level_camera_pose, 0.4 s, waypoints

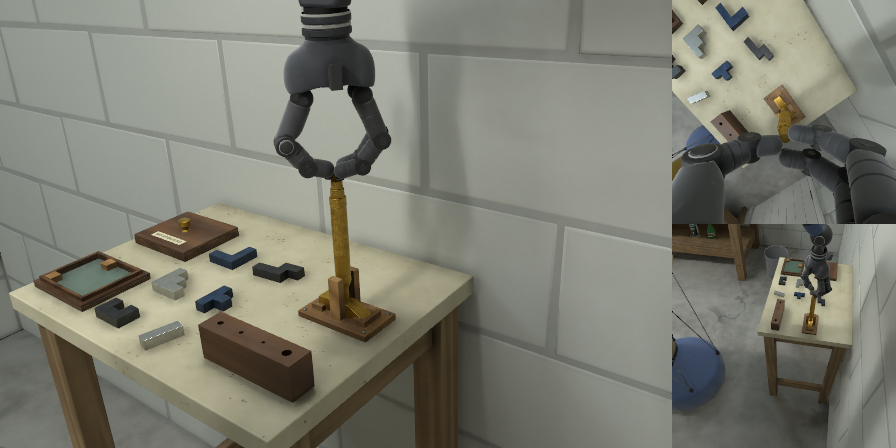R -19 289 821, -1 100 1, 98 1 18, 0, tips 0 -13 159, 15 14 161, -15 5 158. Camera 509, -3 40 92, 100 7 0
R495572455499600501598501518000t500500500i500500500m500500500

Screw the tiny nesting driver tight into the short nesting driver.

R494572456499600501581501441000t500512492i500487492m500495497
